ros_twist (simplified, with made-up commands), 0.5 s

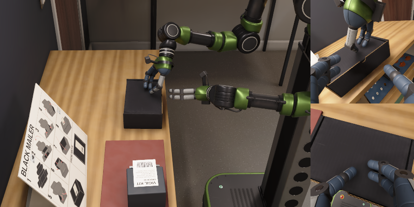R 541 -36 996, 45 17 -88, 35 -93 0, 20, tips 0 -19 145, 12 18 147, -12 17 146. L 430 21 1017, 83 -47 -31, -56 -72 -40, 80, tips 0 49 146, 12 -48 147, -12 -48 146. Base. Camera 573 1297 1974, -3 -78 -62, -100 3 1

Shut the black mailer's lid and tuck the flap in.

right_twist: {linear: {x: 0.021, y: -0.015, z: 0.091}, angular: {x: 0.11, y: 0.26, z: -0.12}}
right_gripper: {position: 0.020}
right_thumb: {thumb_x: 0.000, thumb_y: 0.000, thumb_z: 0.000}
right_index: {index_x: 0.000, index_y: 0.000, index_z: 0.000}
right_middle: {middle_x: 0.000, middle_y: 0.002, middle_z: 0.000}
left_twist: {linear: {x: 0.001, y: 0.000, z: 0.000}, angular: {x: 0.00, y: 0.00, z: 0.00}}
left_gripper: {position: 0.081}
left_thumb: {thumb_x: 0.000, thumb_y: 0.000, thumb_z: 0.000}
left_index: {index_x: 0.000, index_y: 0.000, index_z: 0.000}
left_middle: {middle_x: 0.000, middle_y: 0.000, middle_z: 0.000}
cmd_vel: {linear: {x: 0.000, y: 0.000}, angular: {z: 0.000}}
